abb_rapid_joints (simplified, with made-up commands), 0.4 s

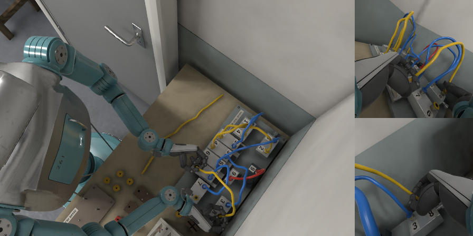R joints 49 7 -75 54 141 61 6, 669 -99 94, 89 37 -28, 39 -92 0, 0, tips 17 38 107, 19 53 109, 7 45 62. L joints 18 13 -46 87 127 36 -24, 552 38 95, 65 -70 -28, -73 -68 0, 0, tips 17 -38 107, 19 -55 109, 7 -45 63. Torso joints 362. Base. Camera 512 -124 1406, -6 25 -97, 98 18 -1
T_ROB_R: MoveAbsJ [48.8,7.2,-74.7,53.5,141.4,60.9,6.2], v10, fine, tool0;
T_ROB_R: g_MoveTo 0.0;
T_ROB_R: Set_thumb [17.1,37.6,107.2];
T_ROB_R: Set_index [18.8,53.2,109.0];
T_ROB_R: Set_middle [6.6,45.0,62.4];
T_ROB_L: MoveAbsJ [18.0,13.3,-45.8,87.4,127.4,35.8,-24.1], v10, fine, tool0;
T_ROB_L: g_MoveTo 0.0;
T_ROB_L: Set_thumb [17.3,-38.4,106.9];
T_ROB_L: Set_index [18.6,-54.7,108.7];
T_ROB_L: Set_middle [6.7,-44.8,62.5];
Set_torso [362.4];
Set_base [0.0,0.0,0.0];

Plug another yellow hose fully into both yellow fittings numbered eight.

T_ROB_R: MoveAbsJ [46.1,10.2,-75.1,58.8,137.1,63.6,10.2], v60, fine, tool0;
T_ROB_R: g_MoveTo 0.6;
T_ROB_R: Set_thumb [19.6,52.9,97.8];
T_ROB_R: Set_index [21.8,37.5,98.5];
T_ROB_R: Set_middle [6.6,44.9,63.2];
T_ROB_L: MoveAbsJ [14.1,14.6,-43.6,89.0,119.6,32.6,-16.2], v50, fine, tool0;
T_ROB_L: Set_thumb [19.3,-52.3,98.8];
T_ROB_L: Set_index [21.8,-39.8,99.6];
T_ROB_L: Set_middle [6.7,-44.7,62.9];
